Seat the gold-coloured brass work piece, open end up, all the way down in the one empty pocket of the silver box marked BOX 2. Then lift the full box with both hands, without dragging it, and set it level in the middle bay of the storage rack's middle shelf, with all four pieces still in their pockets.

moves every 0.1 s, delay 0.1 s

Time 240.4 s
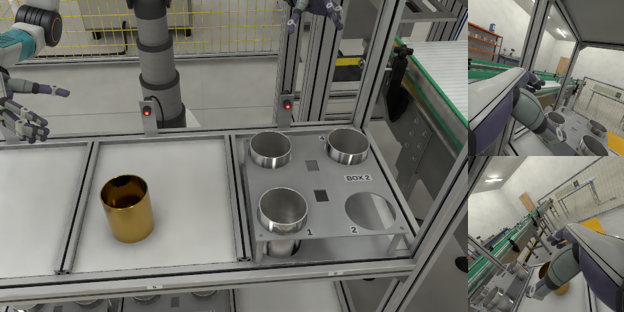C543 R414616405596529499500494400093t515490622i521603619m504605623r487605619l472601598e369624510 L550610485484538409413539531093t515510622i521397619m504395623r487394619l472399598e504614610

hold
Lt500502500i500498499m500499500
Lt500509498i500490495m500494497r500497499l500499500
Lt498518493i500480488m500485491r500494497l499494496
Lt500522487i500476482m500479485r500481488l499489492
Lt502518486i500484486m500481485r500476482l498484485
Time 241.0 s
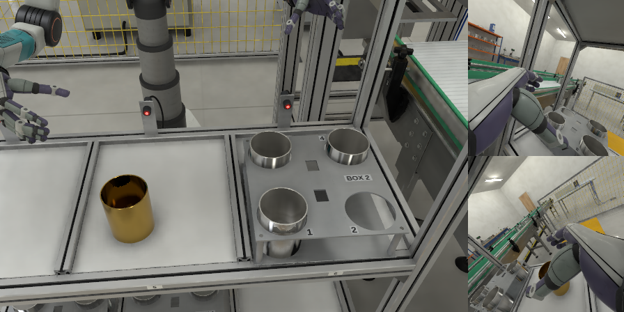C543 R414616405596529499500494400093t515490622i521603619m504605623r487605619l472601598e369624510 L550610485484538409413539531093t514527616i521378608m504381615r487386615l471393595e504614610

Lt500510489i500493492m500490490r500482485l498485485
Lt500504495i500497496m500494494r500491491
Lt499501498i500499498r500497496
Li500501501m500499500r500501501l500498498
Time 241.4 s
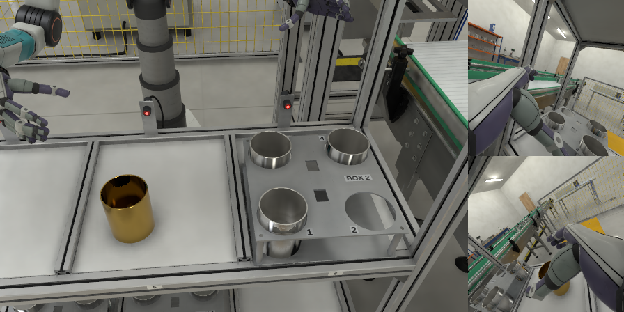C543 R414616405596529499500494400093t515490622i521603619m504605623r487605619l472601598e369624510 L550610485484538409413539531093t515537606i521370599m504369604r487368600l469378580e504614610

R500500500501500500500 L497500498501501499500t500497501i500506505m500504504r500506505l502504505
R499499500503500500500 L493501494502502498500t500493504i500509508m500508507r500510508l502507508
R498499500505501500500 L488503489503503496500t500492508i500511509m500511509r500511509l502510510
R498499500508501500500 L483504484504505494500t500490509i500511509m500511509r500511509l501509509
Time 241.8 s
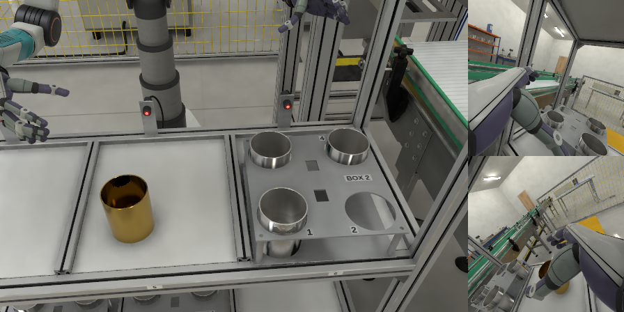C543 R414615405596529499500499400093t515490622i521603619m504605623r487605619l472601598e368623509 L547610483483541410415541535093t515531609i521379607m504376610r487377608l471385587e504616609

R497499500511501501500 L477506478505507492500t500488507i500508506m500511508r500509507l501502502
R496498499514502501500 L472507473507509490500t500495503m500505504r500504503l501502502
R495498499516502500500 L468508470508509489500i500504502m500504502r500503502l500502502
R495498499517502500500 L465508468509510488500t500500499
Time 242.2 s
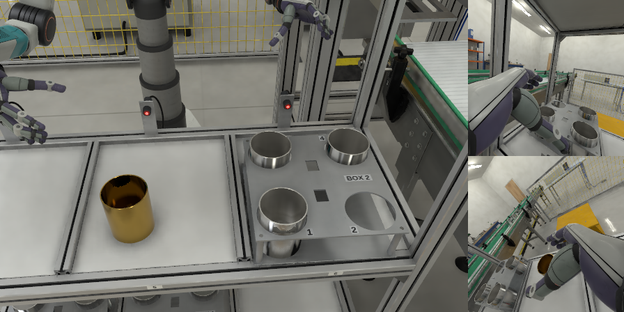C543 R412615405595530503497519402093t515490622i521603619m504605623r487605619l472602598e365621507 L536614471479552417427548549093t515522617i521387613m504386618r487385614l472389592e509620601

R495499499518502501500 L464508467509511487500t500499499
R495499499519502501500 L464507467509511487500t500497501
R495499500519502501500 L464508467509510488500t500496502i500501501
R495499500518502500500 L464508467509510488500t501485505i500507503m500505502
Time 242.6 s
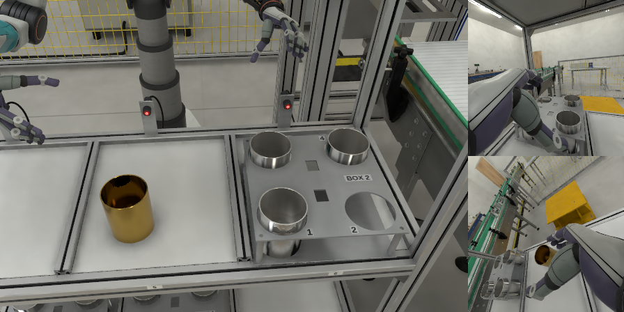C543 R410615405595530508494546411093t515490622i521603619m504605623r487605619l472602598e362617501 L520618457479567429446552566093t515519617i521389614m504387618r487386615l471391593e515625585

R495498499518502500500 L464507467509511488500t500498501i500499500m500499500
R495498499518501501500 L464508467509511488500t500502499i500498499m500499500
R495499499518501501500 L464508467509510488500
R494499499518502500500 L464508467509510487500e509500448
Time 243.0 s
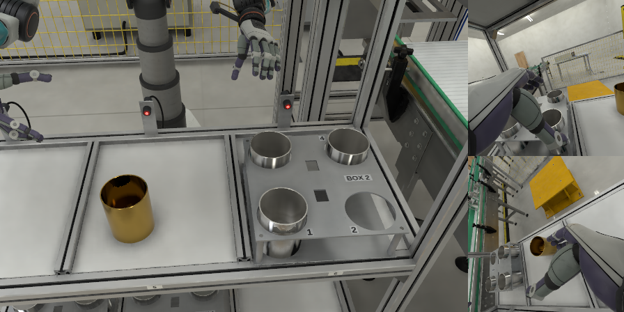C543 R408614405595527514491568428093t515490622i521603619m504605623r487605619l472602598e360611495 L504623442482580442467550580093t515517618i521389614m504387618r487386615l471391593e520627565

R495498499518502500500 L463508467509511487500
R496498500518502501500 L463508467509511488500
R495499500518502501500 L463509466509511488500
R494499499518502501500 L463509466509511488500
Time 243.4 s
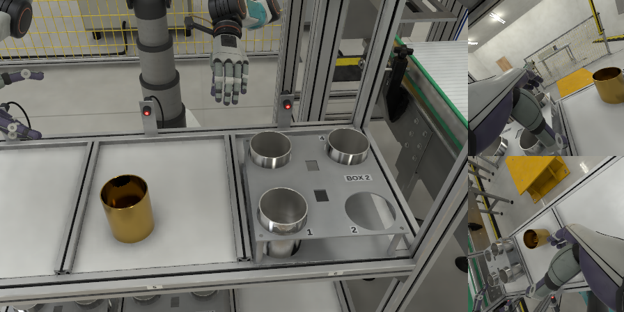C543 R406614404596524517488585450093t515490622i521603619m504605623r487605619l472602598e360605489 L489627427491590457490542590093t515518618i521389614m504387618r487386615l471391593e521626541

R495499499518501501500 L462509467508510489500
R495499500519501500500 L462510467508510489500
R495499500518502500500 L462510467509511488500
R495499500516502501500 L462510467509511488500
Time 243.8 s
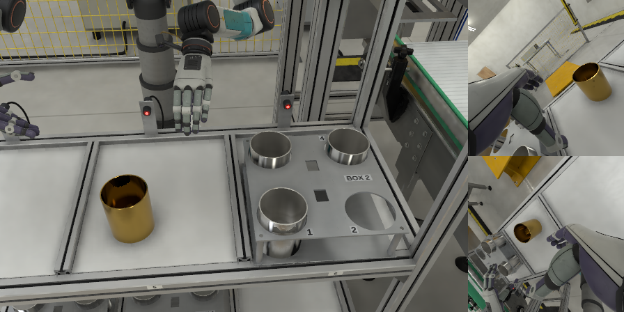C543 R403614404596519521486596476093t515490622i521603619m504605623r487605619l472602598e362597482 L473632413502595470511529595093t515518618i521389614m504387618r487386615l471391593e513621518

R497499500514501501500 L462511467508510488500
R498499500512501501500 L461512467508510488500e474473453
R499499500508501500500 L463513468508510488500e475467455
R499499500505500500500 L466512469508510489500
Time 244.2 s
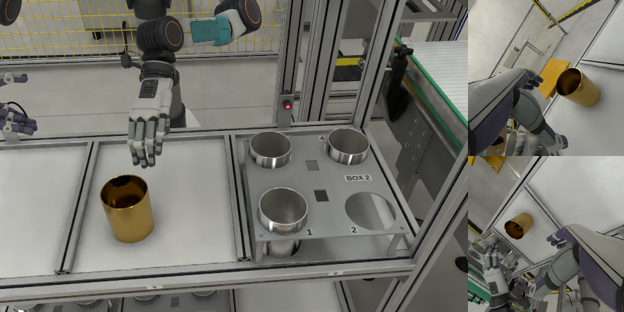C543 R402613404596516522485599494093t515490622i521603619m504605623r487605619l472602598e363592478 L457638398518597482530512595093t515518618i521389614m504387618r487386615l471391593e501609497

R499499500503500500500 L469511473507509491500
L473510478506507493500
L478508484504505495500
L483506488502504496500
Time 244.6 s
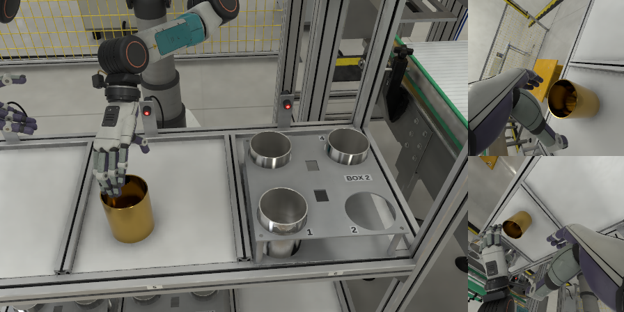C543 R402613404596515522485599496093t515490622i521603619m504605623r487605619l472602598e364590477 L446642388528595489541498591093t515518618i521389614m504387618r487386615l471391593e485597486

L490504493501503498500e487487491
hold
hold
hold
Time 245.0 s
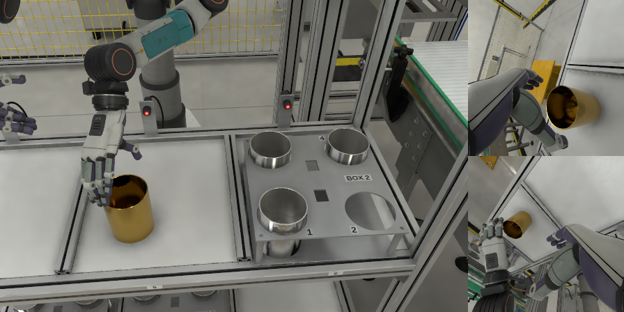C543 R402613404596515522485599496093t515490622i521603619m504605623r487605619l472602598e364590477 L444643386530595490543496590093t515518618i521389614m504387618r487386615l471391593e482594483

hold
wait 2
L499499501
hold
hold
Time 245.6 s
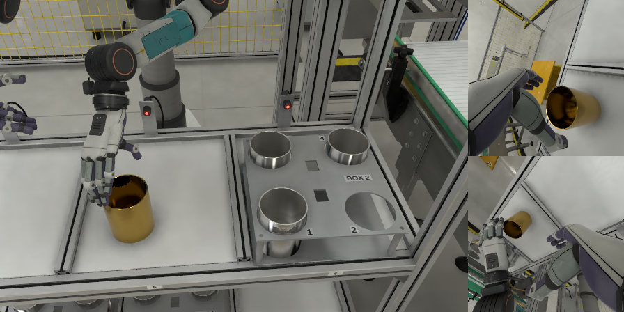C543 R402613404596515522485599496093t515490622i521603619m504605623r487605619l472602598e364590477 L444643386529595489543497590093t515518618i521389614m504387618r487386615l471391593e482594484

hold
hold
L500499501
Re497501499 Le502503499
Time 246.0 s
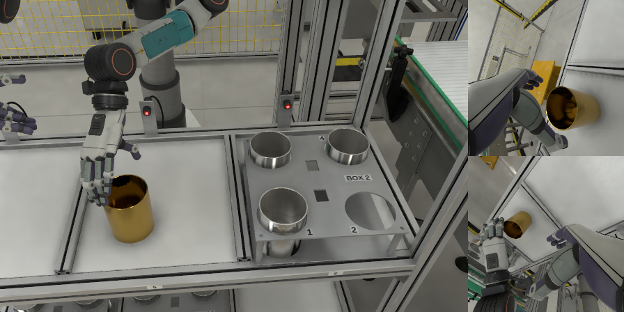C543 R402613404596515522485599496093t515490622i521603619m504605623r487605619l472602598e364590477 L444643386529595489543497590093t515518618i521389614m504387618r487386615l471391593e482594484

R500498502e496505499 L501498502e503506499
Re498507498 L500498500e502507497
R500499499e499509498 Le503509497
R500498499e498510497 Le502510496
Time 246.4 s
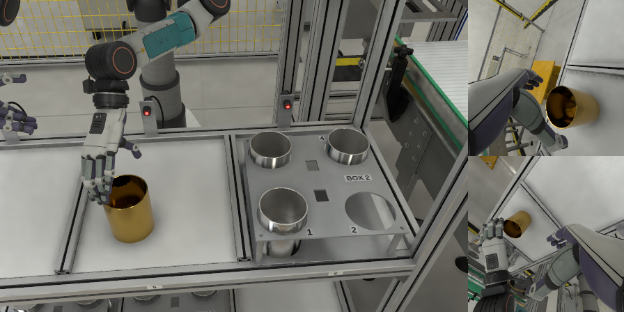C543 R402613404596515522485599496093t515490622i521603619m504605623r487605619l472602598e362593477 L444643387529595489543497590093t515518618i521389614m504387618r487386615l471391593e484597483

Re498511497 L500498500e503512496
Re499513496 Le504513496
Re499515496 Le505515496
Re499516496 L501499501e505516495
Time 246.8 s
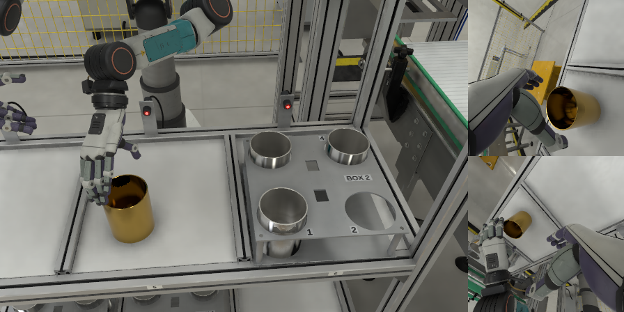C543 R402613404596515522485599496093t515490622i521603619m504605623r487605619l472602598e362599475 L444643386529595489543497590093t515518618i521389614m504387618r487386615l471391593e485603481

Re498515495 Le504516495
Re495513495 Le503515494
Re492511496 Le503514494
Re491510496 Le502514494
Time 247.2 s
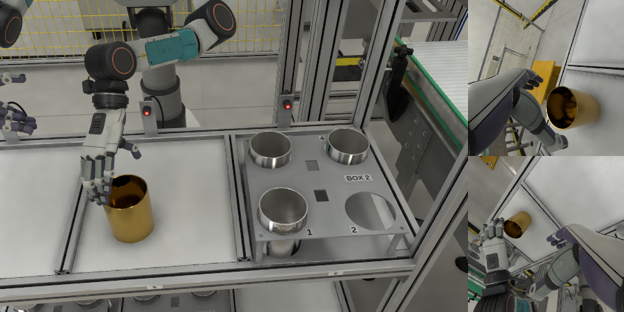C543 R402613404596515522485599496093t515490622i521603619m504605623r487605619l472602598e360605473 L444643387529595489543497590093t515518618i521389614m504387618r487386615l471391593e487610479

Re491510496 Le502514494
Re492510495 Le502514493
Re492510495 Le502514493
Re493510495 Le502514493
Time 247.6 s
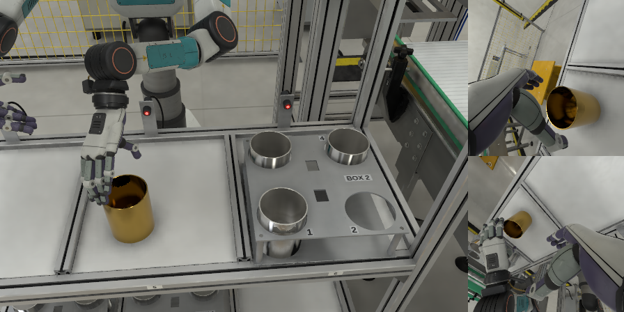C543 R402613404596516522485599496093t515490622i521603619m504605623r487605619l472602598e356610472 L444643387529595489543497590093t515518618i521389614m504387618r487386615l471391593e488616477

Re493510495 Le501513493
Re493510495 Le501513493
Re494510494 Le501513492
R500500500e495510494 L500500500e501513492
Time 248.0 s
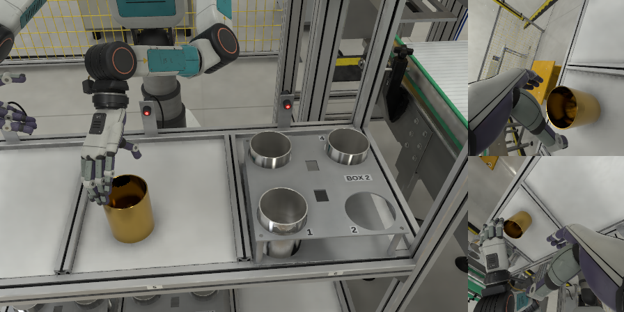C543 R402613404596515522485599496093t515490622i521603619m504605623r487605619l472602598e353614469 L444643387529595489543497590093t515518618i521389614m504387618r487386615l471391593e489622474

Re495510494 Le500513492
R500500501e496509495 Le500511493
Re497506496 Le500508495
Re497503497 Le500505496
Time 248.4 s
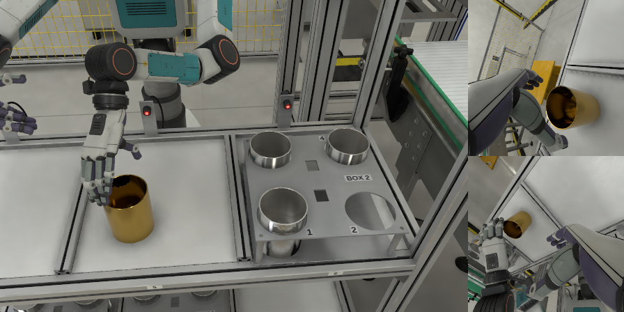C543 R402613404596516522485599496093t515490622i521603619m504605623r487605619l472602598e351618467 L444643386529595489543497590093t515518618i521389614m504387618r487386615l471391593e490627471

L499501501
R500501500e499502498 Le499503498
hold
L501500500
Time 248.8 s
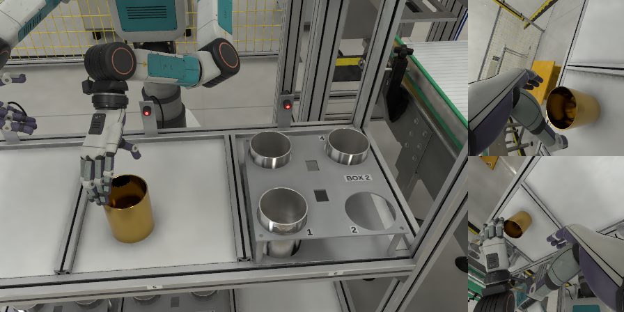C543 R402613404596515522485599496093t515490622i521603619m504605623r487605619l472602598e351619467 L444643387530595489543497590093t515518618i521389614m504387618r487386615l471391593e489629470

hold
hold
hold
L500503501
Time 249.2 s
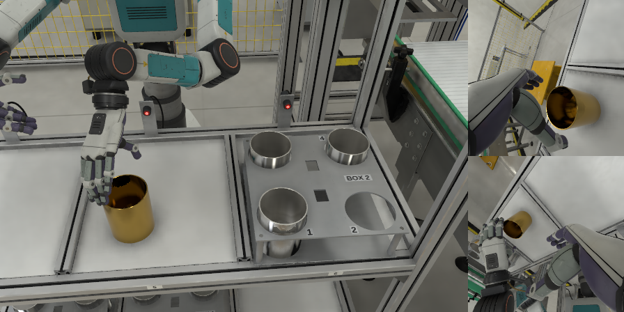C543 R402613404596515522485599496093t515490622i521603619m504605623r487605619l472602598e351619467 L444643386529595489543497590093t515518618i521389614m504387618r487386615l471391593e490629470

L500506501
L500511500
L500515500501499500500
L500517500
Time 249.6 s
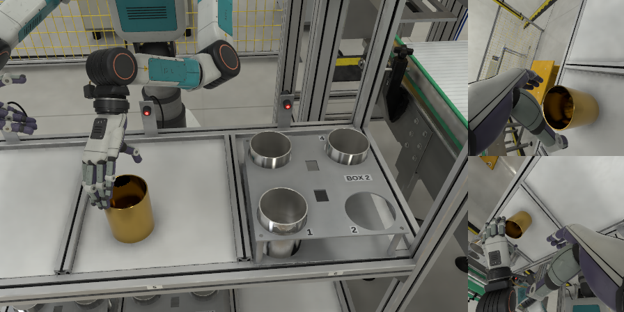C543 R402613404596515522485599496093t515490622i521603619m504605623r487605619l472602598e351619467 L444648386530595490542496590093t515518618i521389614m504387618r487386615l471391593e490631471

L500517501
L500515501
L500513501t500498501i500501501m500502501r500503502l500501501
L500509500t500495503i500504503m500505503r500506503l500504503
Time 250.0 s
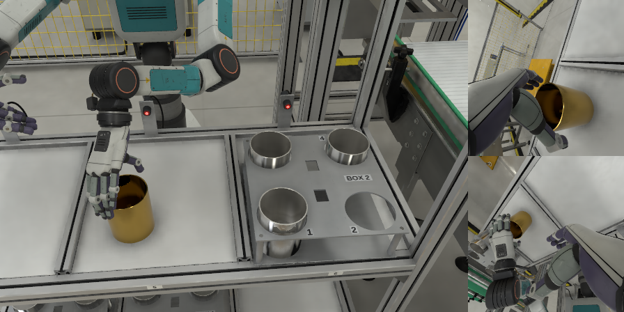C543 R402613404596515522485599496093t515490622i521603619m504605623r487605619l472602598e351619467 L444654387530595491542496591093t515518618i521389614m504388619r487387615l471391593e490634473

L500506500t500495503i500505503r500506504
L500503500i500506504m500504503r500506503l501506504
L500501501i500506503m500505502r500506502l501506504
Li500505502m500505501r500507501l500506503
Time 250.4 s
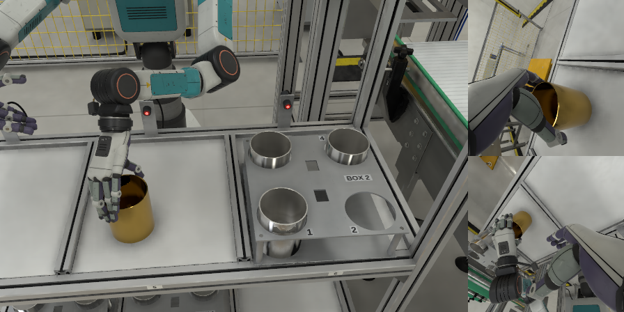C543 R402613404596515522485599496093t515490622i521603619m504605623r487605619l472602598e351619467 L444656386530595490542496591093t515513621i521395618m504393622r488395620l472398598e490635473

Lt500497501i500501500m500505500
Lt500496501m500505500r500504500l500501501
Lt500496501m500506500r500503499l500499500
Lt500496500i500499499m500506500r500503500
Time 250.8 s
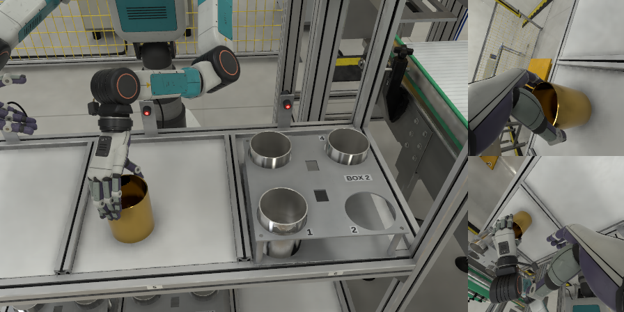C543 R402613404596515522485599496093t515490622i521603619m504605623r487605619l472602598e351619467 L444656387530595491542496591093t515509622i521396618m504399622r488401620l472401600e490635473

Lt500495500m500501500r500499500l500501500
Lt500495500i500498500r500498500l500503502
Lt500499500i500498499m500502500r500499500
Lt500482502i500507502m500509501r500502500
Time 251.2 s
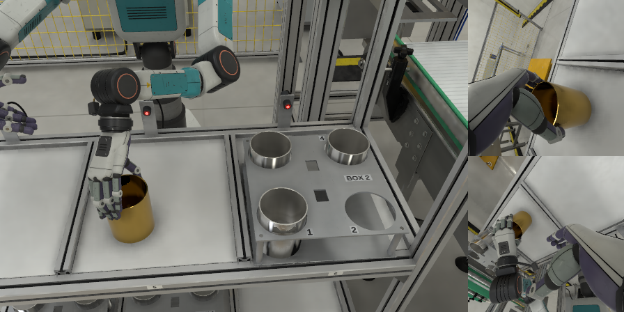C543 R402613404596515522485599496093t515490622i521603619m504605623r487605619l472602598e351619467 L444656387530595491542496591093t515505622i521393618m504399622r487400619l471403601e490635473

Lt501463499i499518504m500515501r500505501
Lt503448493i499524504m500519501r500507501
Li499518502m500520500r500508501
Lt503449491m501521500r501507501
hold
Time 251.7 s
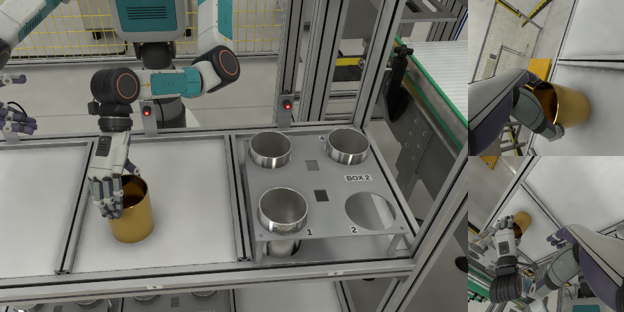C543 R402613404596515522485599496093t515490622i521603619m504605623r487605619l472602598e351619467 L444656387530595491542495591087t515502623i521400619m504400623r487403620l472403601e489634473

Lr501507501
L500500499t502449491
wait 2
L500498500
L500497500
L500495499
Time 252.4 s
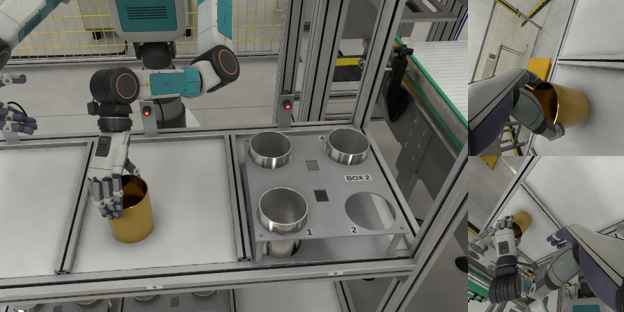C543 R402613404596515522485599496093t515490622i521603619m504605623r487605619l472602598e351619467 L444656387530595491542495591087t516502623i521400619m504400623r487403620l472403601e489634473

L500493500
L499491500
L499489501t499450491
L500485501
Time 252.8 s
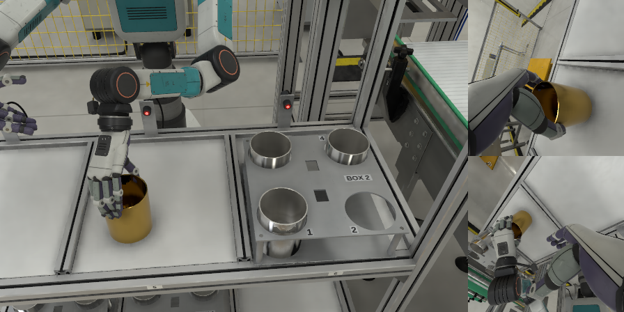C543 R402613404596515522485599496093t515490622i521603619m504605623r487605619l472602598e351619467 L444655386530595491542495591087t518502623i521400619m504400623r487403620l472403601e489634472

R500499501 L500481501
L499477500t497450491r502507501
L499474501
L500470501
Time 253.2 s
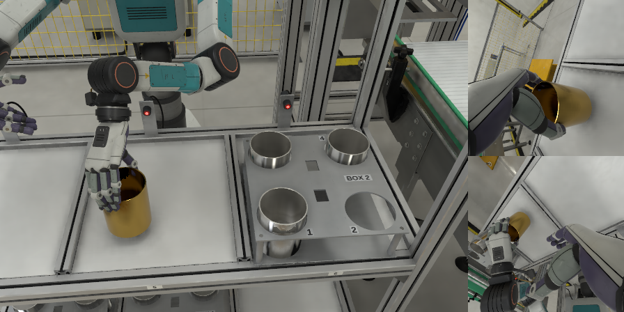C543 R402613404596515522485599496093t515490622i521603619m504605623r487605619l472602598e351619467 L444648386529595491542496591087t517502623i521400619m504400623r487403620l472403601e489630471

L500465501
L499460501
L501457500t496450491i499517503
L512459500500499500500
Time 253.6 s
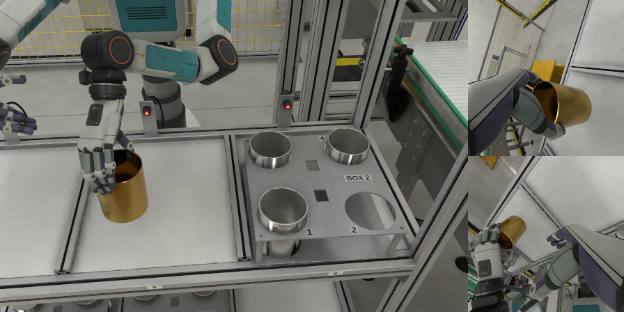C543 R402613404596515522485599496093t515490622i521603619m504605623r487605619l472602598e351619467 L444633386529595491542496591087t517502623i521400619m504400623r487403620l472403601e488621467

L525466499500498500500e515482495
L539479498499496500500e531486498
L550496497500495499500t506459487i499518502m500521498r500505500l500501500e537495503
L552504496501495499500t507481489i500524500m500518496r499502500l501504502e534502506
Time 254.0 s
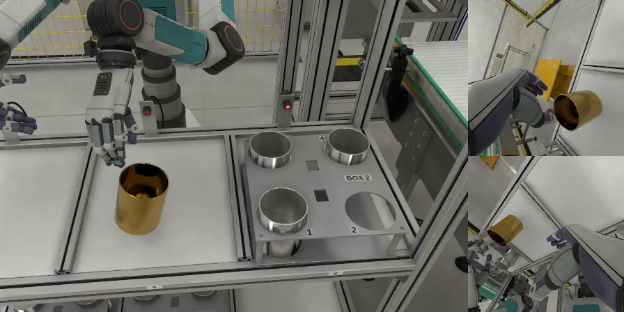C543 R401613404596515522485599496093t515490622i521603619m504605623r487605619l472602598e351619467 L457621385530595491538497592024t513457616i521416622m505419623r489410621l472403601e499616467

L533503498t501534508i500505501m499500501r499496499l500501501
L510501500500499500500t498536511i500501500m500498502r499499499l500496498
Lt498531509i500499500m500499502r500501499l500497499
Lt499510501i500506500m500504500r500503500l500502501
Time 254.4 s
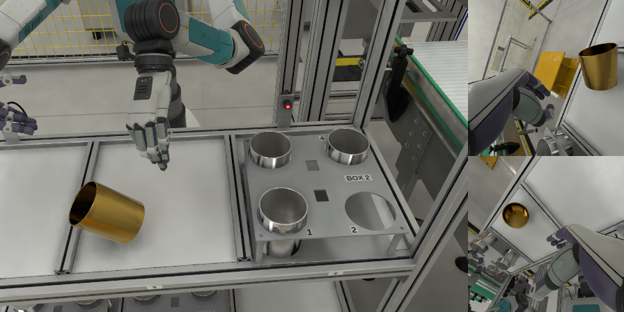C543 R401613404596515522485599496093t515490622i521603619m504605623r487605619l472602598e351619467 L468622385531595492535496594038t515478622i521426623m504424623r487408620l472403601e504616468

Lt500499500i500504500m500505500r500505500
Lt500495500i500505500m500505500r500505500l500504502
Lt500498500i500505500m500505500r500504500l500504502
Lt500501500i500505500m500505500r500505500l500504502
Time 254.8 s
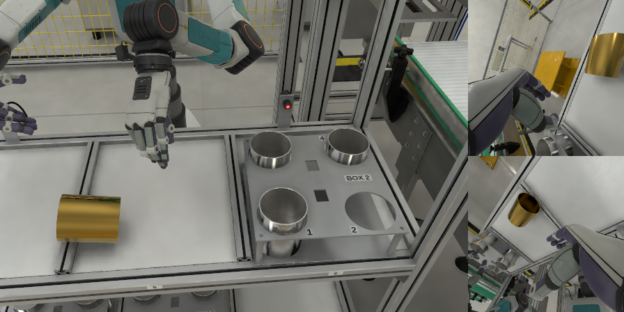C543 R402613404596515522485599496093t515490622i521603619m504605623r487605619l472602598e351619467 L468622385531595492535496594033t515480622i521432623m504431623r487414620l472407603e504616468

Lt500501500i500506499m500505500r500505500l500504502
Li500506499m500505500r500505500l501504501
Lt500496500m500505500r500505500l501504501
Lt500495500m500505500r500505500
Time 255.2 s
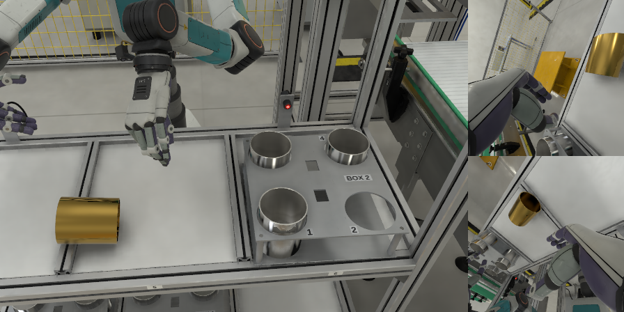C543 R402613404596515522485599496093t515490622i521603619m504605623r487605619l472602598e351619467 L468622385531595492535496594027t515480622i521440622m504437623r488420620l472412605e504616468

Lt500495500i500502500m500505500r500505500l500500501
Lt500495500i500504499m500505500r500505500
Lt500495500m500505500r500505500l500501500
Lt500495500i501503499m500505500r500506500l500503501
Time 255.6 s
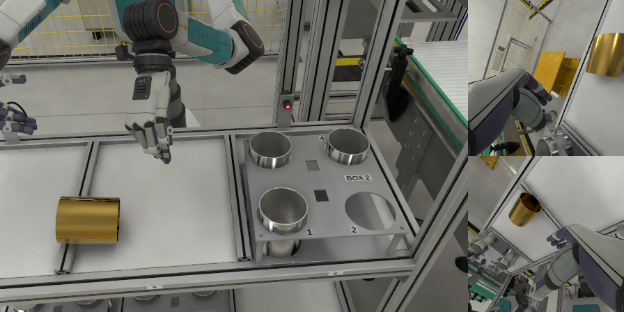C543 R402613404596515522485599496093t515490622i521603619m504605623r487605619l472602598e351619467 L468622385531595492535496594016t515474622i521443622m504443623r488426620l472413605e504616468

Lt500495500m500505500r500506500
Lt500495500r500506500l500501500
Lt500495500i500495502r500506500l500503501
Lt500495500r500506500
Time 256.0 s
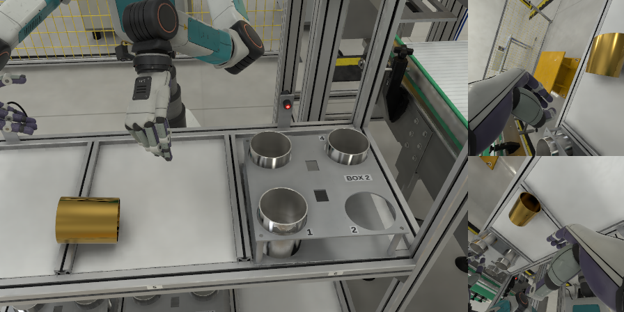C543 R402613404596515522485599496093t515490622i521603619m504605623r487605619l472602598e351619467 L468622385531595492535496594006t515468622i522445621m504449623r488434620l472416606e504616468

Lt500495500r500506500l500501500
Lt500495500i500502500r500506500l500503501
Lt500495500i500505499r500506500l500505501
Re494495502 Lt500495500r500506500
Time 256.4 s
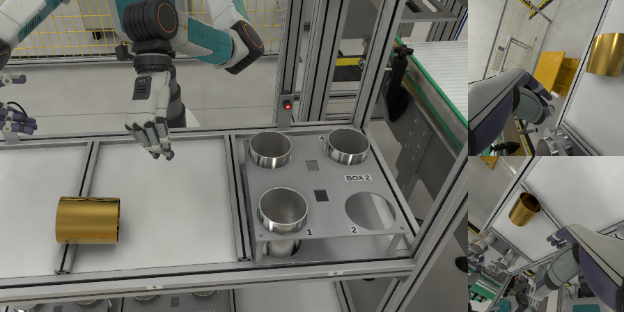C543 R402613404596515522485599496093t515490622i521603619m504605623r487605619l472602598e351619467 L468622385531595492535496594002t515462622i521442622m504449623r488441620l472420607e504616468

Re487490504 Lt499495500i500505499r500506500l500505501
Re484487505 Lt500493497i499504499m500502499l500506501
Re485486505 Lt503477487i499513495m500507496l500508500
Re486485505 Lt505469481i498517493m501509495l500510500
